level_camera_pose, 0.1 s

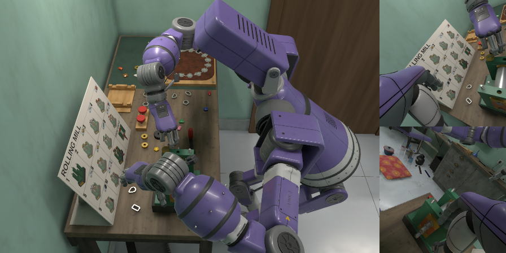R -72 901 762, 0 100 0, 35 0 -94, 33, tips 15 23 124, 24 71 125, 7 71 125, -10 40 66. L -118 822 513, 0 100 0, 75 0 -66, 96, tips 15 12 123, 21 -106 124, 4 -106 125, -13 -107 122. Base. Camera 1095, 0 74 67, 100 1 0
R482725440500600500535500406033t500500500i500500500m500500500r500500500 L470706378500600500575500434096t500500500i500500500m500500500r500500500 B500500500

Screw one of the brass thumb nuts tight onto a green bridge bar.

R485725432500600500535500406033m499501500r499500499
